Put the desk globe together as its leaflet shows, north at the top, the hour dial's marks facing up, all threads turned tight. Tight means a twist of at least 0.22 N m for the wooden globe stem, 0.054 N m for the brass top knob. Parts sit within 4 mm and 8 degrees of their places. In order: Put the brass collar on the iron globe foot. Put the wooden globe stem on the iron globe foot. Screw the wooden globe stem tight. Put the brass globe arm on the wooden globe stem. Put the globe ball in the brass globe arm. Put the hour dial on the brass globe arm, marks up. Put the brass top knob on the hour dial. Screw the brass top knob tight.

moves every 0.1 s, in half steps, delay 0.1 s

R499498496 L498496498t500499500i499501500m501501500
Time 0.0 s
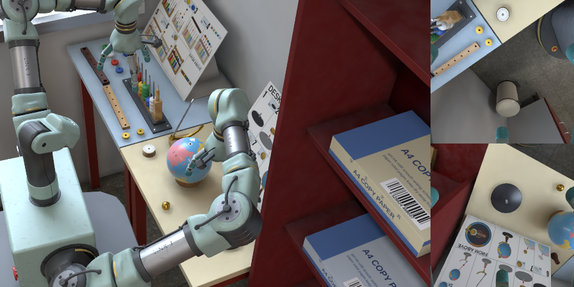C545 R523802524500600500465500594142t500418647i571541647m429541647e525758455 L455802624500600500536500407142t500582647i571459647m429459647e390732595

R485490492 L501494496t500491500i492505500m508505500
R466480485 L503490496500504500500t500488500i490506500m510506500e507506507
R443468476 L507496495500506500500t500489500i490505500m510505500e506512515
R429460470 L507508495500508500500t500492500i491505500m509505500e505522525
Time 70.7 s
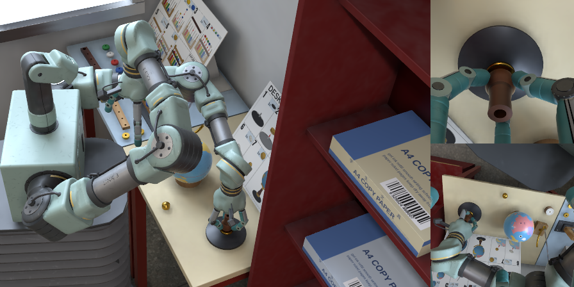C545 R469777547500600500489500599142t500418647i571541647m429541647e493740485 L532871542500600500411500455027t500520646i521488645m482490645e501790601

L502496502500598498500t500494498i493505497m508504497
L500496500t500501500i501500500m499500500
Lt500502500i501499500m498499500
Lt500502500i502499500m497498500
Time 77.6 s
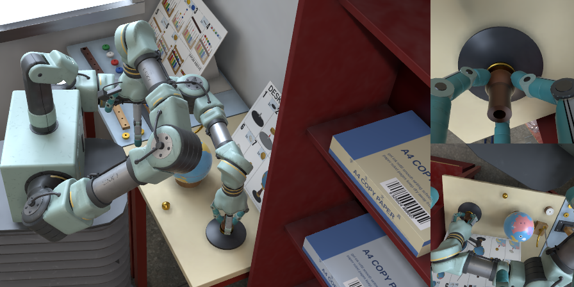C545 R469777547500600500489500599142t500418647i571541647m429541647e493740485 L533871542500600500593500536026t500519646i520488647m481490646e501803604

L496506501500616500500
L496506501500618500500
L496508501500618500500
L496508501500618500500
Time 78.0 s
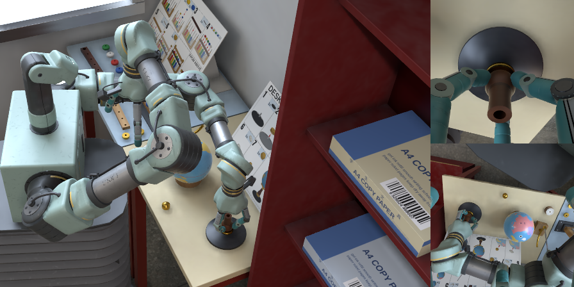C545 R469777547500600500489500599142t500418647i571541647m429541647e493740485 L533871541500600500596500471026t500519646i520488647m481490646e502799603

L497508504500616500500m532514480
L497506504500616500500
L497506504500614500500
L497508504500606500500
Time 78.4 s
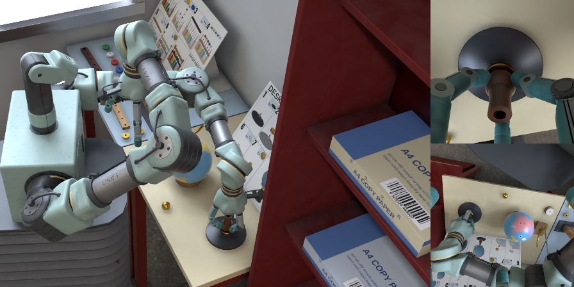C545 R469777547500600500489500599142t500418647i571541647m429541647e493740485 L532871541500600500558500418026t500519646i520488646m481490646e502796602

L497508504500594500500
L497506504500578500500
L497506504500562500500i470519480
L497506504500552500500
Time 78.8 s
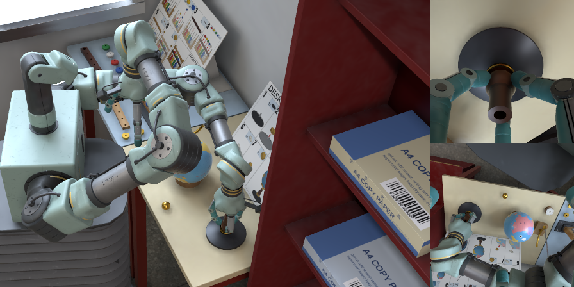C545 R469777547500600500489500599142t500418647i571541647m429541647e493740485 L532871541500600500506500400026t500519646i519488646m480490646e502793602

L497508504500546500500i471520480m534511480
L497506504500540500500
L497506504500530500500
L497506504502522500500i473521480m535510479
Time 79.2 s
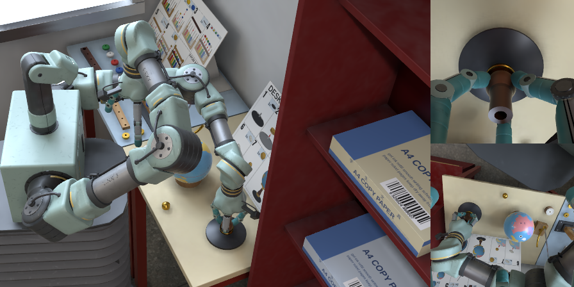C545 R469777547500600500489500599142t500418647i571541647m429541647e493740485 L532871541500600500479500402026t500520646i518487646m480491646e502792602

L497508504502518500500
L498498502500500500500i474522481m536509479
hold
hold
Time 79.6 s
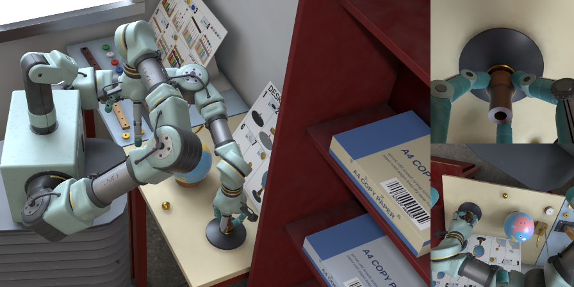C545 R469777547500600500489500599142t500418647i571541647m429541647e493740485 L532871541500600500470500405027t500519646i518487646m479492646e502792601

Li474523481m536508479
hold
Lt500478488i473520481m535509479
Lt500489495i487511493m517506493
Lt500501500i499500500m500501500
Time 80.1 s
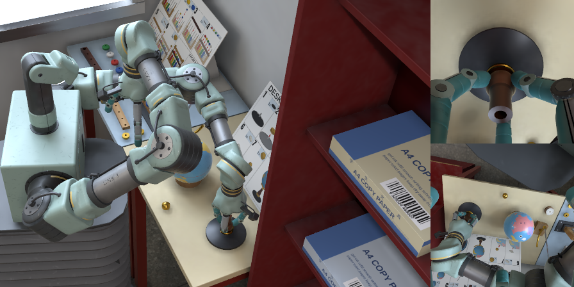C545 R469777547500600500489500599142t500418647i571541647m429541647e492740485 L532871541500600500473500404027t500520646i518487646m480491646e502792602

Lt500502500i501499500m499499500
Lt500502500i502499500m498498500
Lt500503500i503499500m498497500
Lt500506500i506498500m496496500
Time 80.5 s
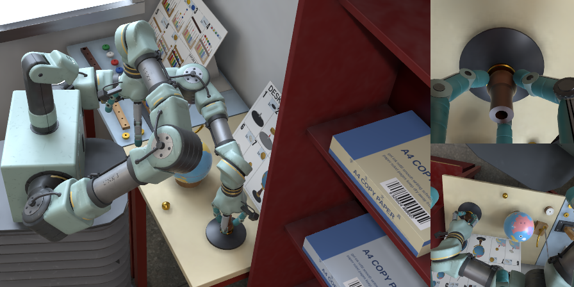C545 R469777547500600500489500599142t500418647i571541647m429541647e492740485 L532871541500600500473500404032t500523646i520486647m477490647e501792602

Lt500506500i505499500m497496500
hold
Lm500498500
hold
L498488500
L498472500i499501500m501500500
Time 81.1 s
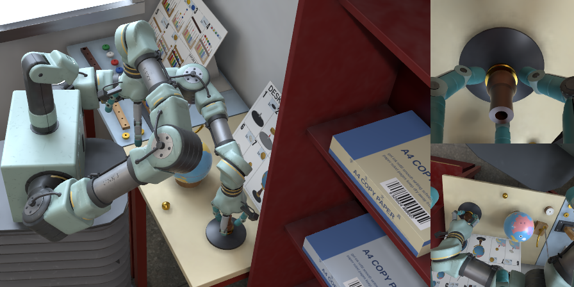C545 R469777547500600500489500599142t500418647i571541647m429541647e492740485 L532871541500600500473500404043t500529646i525485647m474485647e502792602

L498442500t500491500i496503500m505502500
L498412502
L495392507t500495500i496503500m505503500
L492386515t500497500i495503500m505503500
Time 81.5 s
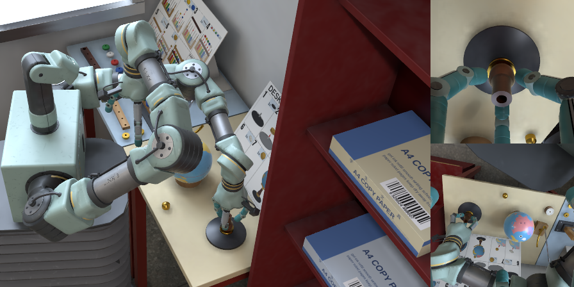C545 R469777547500600500489500599142t500418647i571541647m429541647e492740485 L532864541500600499473500404034t500523646i523487647m477487647e501787602

L488412529t500499500i499501499m501501499
L486452544t500493498i492504497m508505497
L483510552t500499500i499500500m501501500
L482558554500502500500t500496499i493504498m507504498
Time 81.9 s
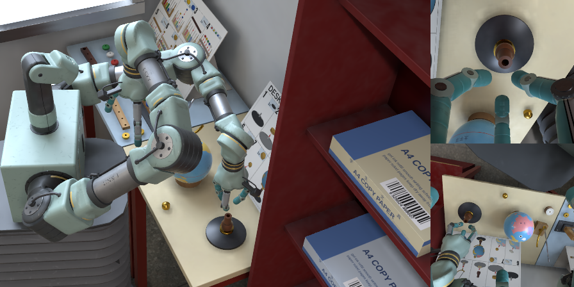C545 R469777547500600500489500599142t500418647i571541647m429541647e492740485 L531849545500600500473500404025t500519646i518489646m482489646e498777607

L480590554t500502501i502499501m498499501
L480602556t500502501i501500501
L480584556502502500500
L481556552m499499501
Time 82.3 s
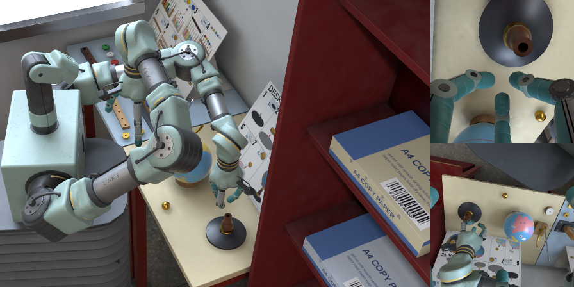C545 R469777547500600500489500599142t500418647i571541647m429541647e492740485 L528861554500600499472500404021t500519646i516491646m484491646e498783615

L485526538
L491510521500500500500
hold
hold
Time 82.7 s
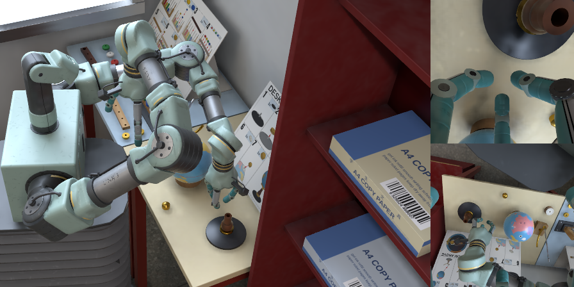C545 R469777547500600500489500599142t500418647i571541647m429541647e492740485 L526868561500600500471500404023t500520647i517490646m483490647e497788622

hold
hold
L498496500
R496492499e502496498 L498490500e500498500
R496480499e502484498 L498478500e500488500
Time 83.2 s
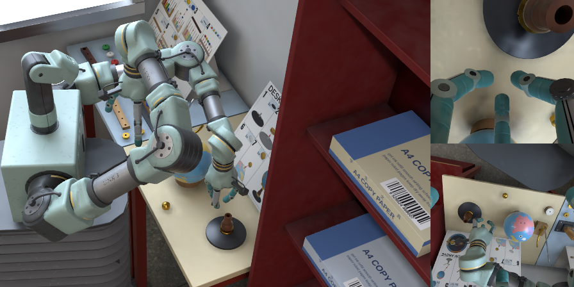C545 R469777547500600500489500599142t500418647i571541647m429541647e492740485 L526869562500600500471500404023t500520647i517490646m483490647e497788622

R498466500e502470498 L498464500e500472498
R498452500e500456498 L496450499e500458498
R498440498e498446498 L496440499e500446498
R496434497e496442497 L498434500e500442498
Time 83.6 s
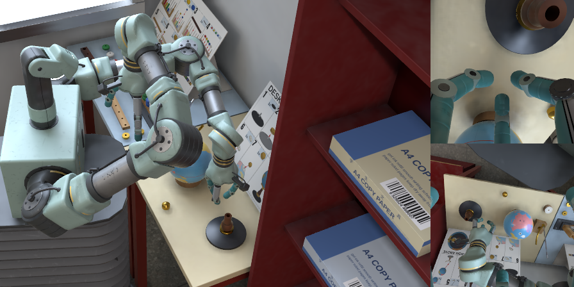C545 R469771547500600500489500599142t500418647i571541647m429541647e492736485 L526863562500600500471500404023t500520647i517490646m483490647e497784622

R496436497e498444498 L498436500e500444498
R496442499e500446498 L498442500e500448498
R498444500e502448498 L498444498e502450498
R498444500e502446498 L498444498e502448498
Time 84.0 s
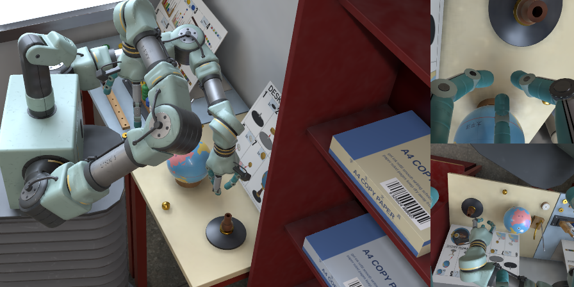C545 R469761547500600500489500599142t500418647i571541647m429541647e491726485 L526853562500600500471500404023t500520647i517490646m483490647e497774622

R498442500e502446498 L498442498e502448498
R496442499e502446498 L496440499e500446498
R496442499e502446498 L496440499e500446498
R496442497e502446498 L496442499e500446498
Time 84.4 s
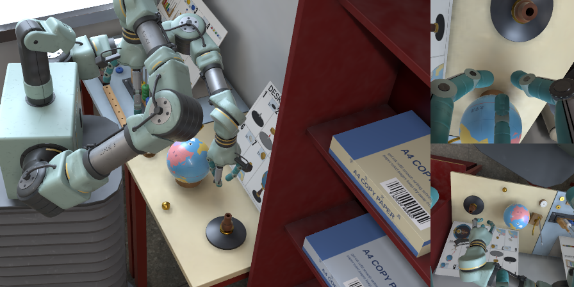C545 R469752547500600500489500599142t500418647i571541647m429541647e491717485 L526843561500600500471500404023t500520647i517490646m483490647e497765622

R496444497e504448499 L498444500e502448498
R498442498e504448499 L498442500e502448498
R498444500e504448499 L498444500e502448498
R498444500e502446498 L498442500e502448498
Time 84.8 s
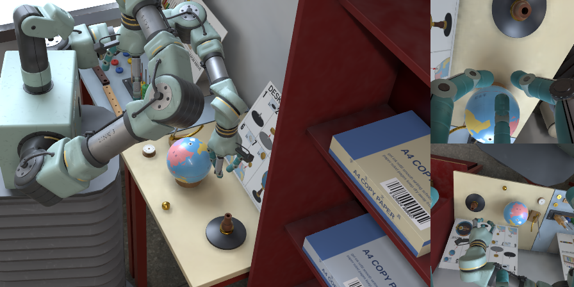C545 R469742547500600500489500599142t500418647i571541647m429541647e491707485 L526834562500600500471500404023t500520647i517490646m483490647e497755622

R496444499e502446498 L498442500e500448498
R496448499e504450499 L498446500e503450496
R496456499e510456499 L498456500e503456496
R496470499e510470499 L496470499e503470496
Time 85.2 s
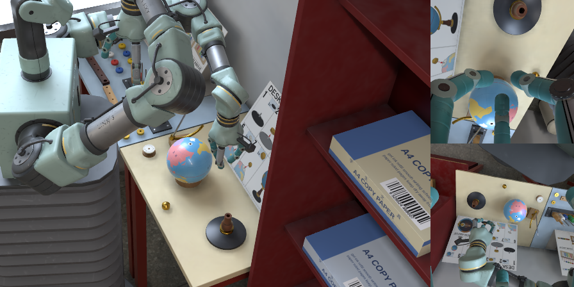C545 R469733547500600500490500599142t500418647i571541647m429541647e491698485 L526825562500600500471500404023t500520647i517490646m483490647e497746622

hold
hold
hold
hold
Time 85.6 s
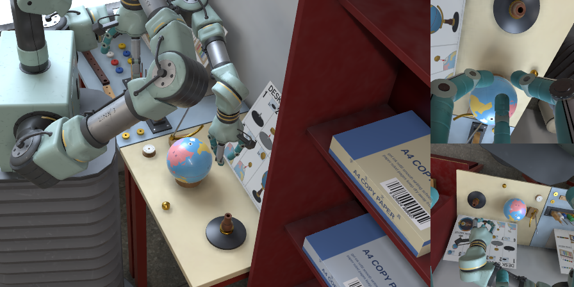C545 R469731547500600500489500599142t500418647i571541647m429541647e493694485 L526823562500600500471500404023t500520647i517490646m483490647e497742622

hold
hold
L494484511500502502500
L492476531499504504500
L484470569497508510500
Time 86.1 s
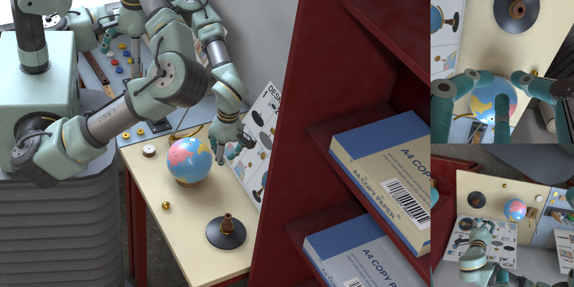C545 R469731547500600500489500599142t500418647i571541647m429541647e492694485 L526822562500600500471500404023t500520647i517490646m483490647e497742622

R498496500 L476476602494514513500
L470484629494518517500
L469490639491520521500
L468496643491522523500
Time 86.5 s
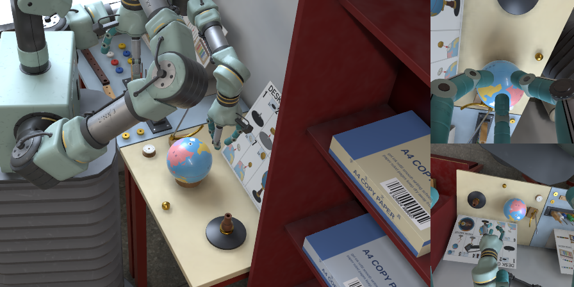C545 R469731547500600500489500599142t500418647i571541647m429541647e492694485 L523819576493600498465496406023t500520647i517490646m483490647e491739635

L468498643488524525500
L468502641488524525500
L466504641487524524500
L467508639487524522500
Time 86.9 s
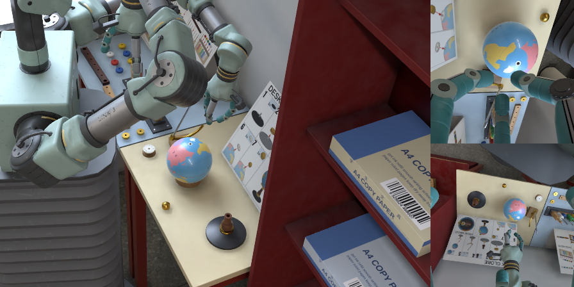C545 R469731547500600500489500599142t500418647i571541647m429541647e492694485 L518819600480598493454485412023t500520647i517490646m483490647e481740650

L465512638487522520500
L462518630489520519500
L462526616490516515500
L465534580492512511500
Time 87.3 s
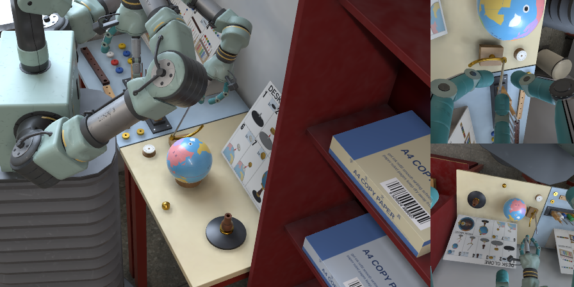C545 R469731547500600500489500599142t500418647i571541647m429541647e492694485 L512821623467594489447472420023t500520647i517490646m483490647e472741660

L472536543
L482526512
hold
hold
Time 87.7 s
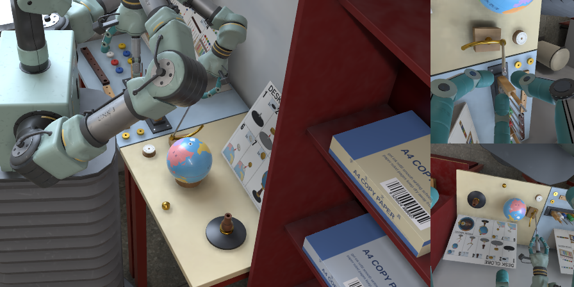C545 R469731547500600500489500599142t500418647i571541647m429541647e492694485 L507827634462592488444466424023t500520647i517490646m483490647e469744664

L496498497
hold
hold
hold
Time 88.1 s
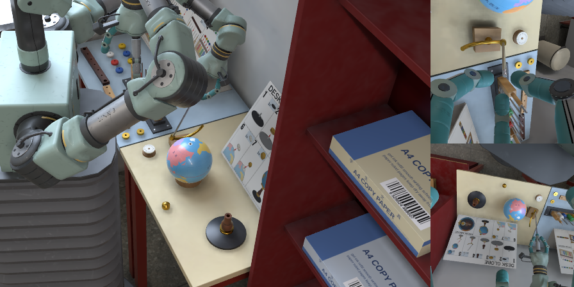C545 R469731547500600500489500599142t500418647i571541647m429541647e492694485 L507827633462592488444467424023t500520647i517490646m483490647e468745664

hold
L499496494
hold
hold
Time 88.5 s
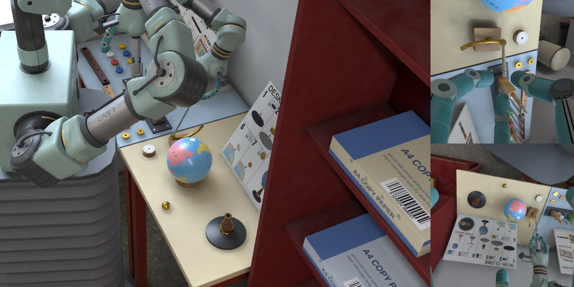C545 R469731547500600500489500599142t500418647i571541647m429541647e492694485 L507828633462592488444467424023t500520647i517490646m483490647e468745664

L496496497
L496496497
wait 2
L493512493
L485528490
